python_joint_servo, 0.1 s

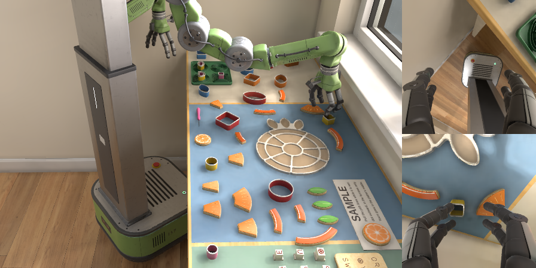R joints 45 17 38 52 139 126 12, 473 -565 56, 12 -3 -99, 19 98 0, 54, tips 19 -35 147, 18 35 147, -18 35 147, -18 -35 146. L joints -4 -65 58 119 121 147 -139, 240 184 67, 0 0 -100, 11 -99 0, 126, tips 18 74 147, 18 -74 147, -18 -74 147, -18 74 147. Torso joints 691. Base. Camera -647 -1241 825, 50 63 -60, 79 -61 2
right.servo_j([0.783, 0.295, 0.666, 0.915, 2.430, 2.205, 0.215])
right.gripper.move(0.054)
right.move_thumb(0.019, -0.035, 0.147)
right.move_index(0.018, 0.035, 0.147)
right.move_middle(-0.018, 0.035, 0.147)
right.move_ring(-0.018, -0.035, 0.146)
left.servo_j([-0.068, -1.139, 1.021, 2.081, 2.106, 2.571, -2.427])
left.gripper.move(0.126)
left.move_thumb(0.018, 0.074, 0.147)
left.move_index(0.018, -0.074, 0.147)
left.move_middle(-0.018, -0.074, 0.147)
left.move_ring(-0.018, 0.074, 0.147)
torso.move(0.691)
base.move(0.000, 0.000, 0.000)

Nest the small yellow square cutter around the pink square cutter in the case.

right.servo_j([0.818, 0.368, 0.584, 0.884, 2.487, 2.118, 0.306])
right.move_index(0.018, 0.034, 0.147)
left.servo_j([-0.068, -1.139, 1.022, 2.080, 2.105, 2.571, -2.428])
